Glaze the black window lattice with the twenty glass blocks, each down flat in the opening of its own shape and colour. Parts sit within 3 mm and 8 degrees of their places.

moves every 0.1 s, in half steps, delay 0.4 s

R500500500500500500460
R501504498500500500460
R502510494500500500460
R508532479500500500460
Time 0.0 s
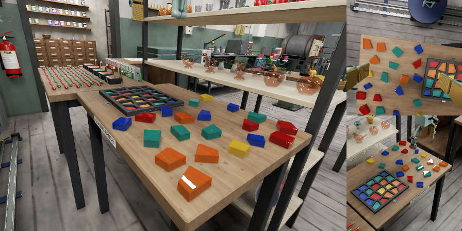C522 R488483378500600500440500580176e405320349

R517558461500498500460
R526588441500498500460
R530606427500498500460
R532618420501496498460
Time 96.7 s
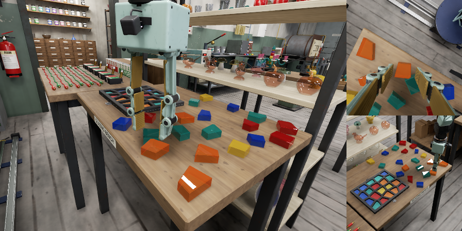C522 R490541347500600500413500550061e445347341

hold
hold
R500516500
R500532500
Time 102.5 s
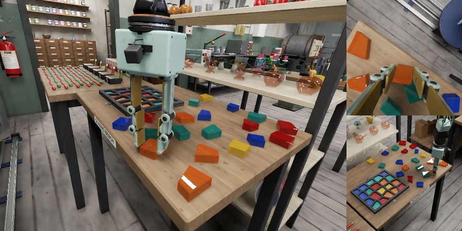C522 R489550347500600500410500543047e452354342

R500500500
hold
hold
hold
R500500500
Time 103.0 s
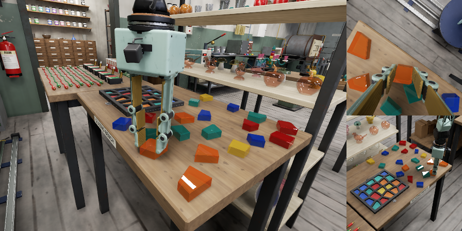C522 R489550347500600500410500543047e452354342

hold
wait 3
R500500500500500500520
hold
hold
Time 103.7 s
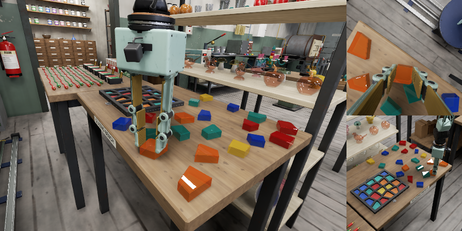C522 R489550347500600500410500543045e452354342

hold
hold
hold
R500492500
R500476500
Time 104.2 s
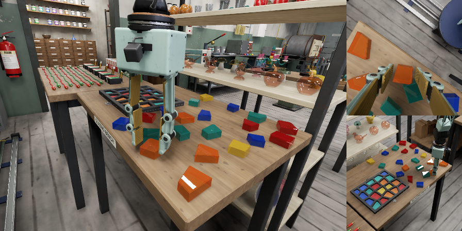C522 R489550347500600500410500543065e452354342

R500458500
R500448500
R500458500
R498478499
R500498500
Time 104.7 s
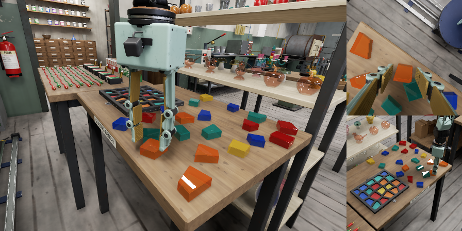C522 R489545347500600500410500543065e448350341

hold
hold
R500502500500502500500
R498504501
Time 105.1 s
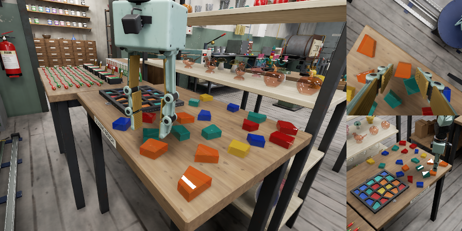C522 R489540347500600500410500543065e444346341

R498508501500504500500
R498510501500506500500
R498512501500506500500
R498510501
